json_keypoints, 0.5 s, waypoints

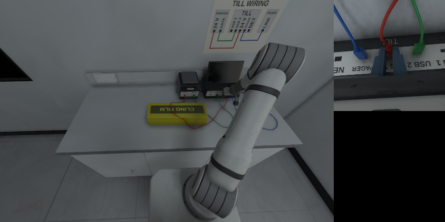R 663 -293 845, 57 0 -83, -1 100 0, 11. Base. Head -1 50. Camera 1 148 1467, 64 -2 -77, -3 -100 0
{"arm": {"points": [595.4, -293.5, 943.7, 663.3, -308.5, 844.7, 663.1, -278.0, 844.7]}, "base": [0.0, 0.0, 0.000], "head": [-0.025, 0.874]}

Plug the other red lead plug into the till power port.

{"arm": {"points": [594.8, -293.5, 944.3, 662.8, -314.9, 845.3, 662.5, -271.4, 845.2]}}
